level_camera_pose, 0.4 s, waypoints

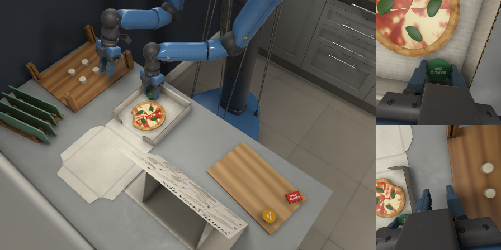R -351 963 926, -25 92 -31, -78 0 63, 32. L -173 1088 904, -11 99 -13, -78 0 62, 44. Base. Camera 1109, -1 83 56, 100 1 0
R412741481475592469422500563032 L457772476489599487422500562044 B500500500

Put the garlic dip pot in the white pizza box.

L457771476489599486422500562059
